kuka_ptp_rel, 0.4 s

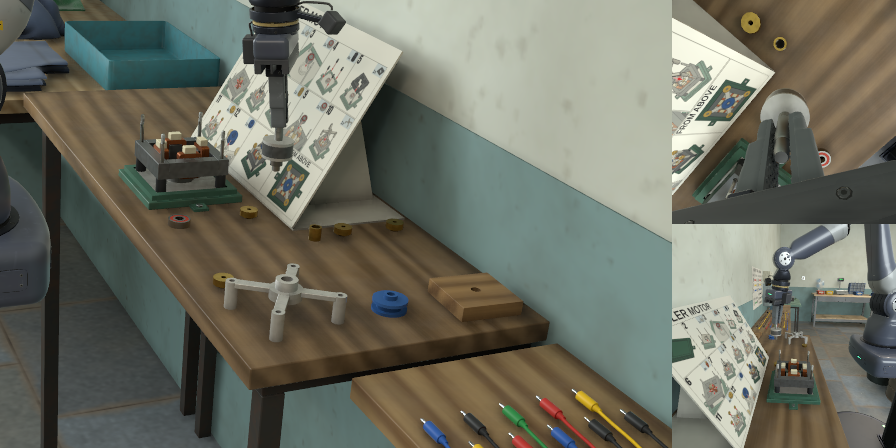R joints -10 30 89 -6 56 44, 514 58 993, 10 -7 -99, -53 -85 0, 12. Torso joints 518. Camera -128 -1303 1442, 45 81 -37, 89 -44 10

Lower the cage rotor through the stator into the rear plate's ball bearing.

PTP_REL {A1 -12.39, A2 -2.11, A3 1.18, A4 -1.19, A5 2.06, A6 11.95}
GRIP(0.0)
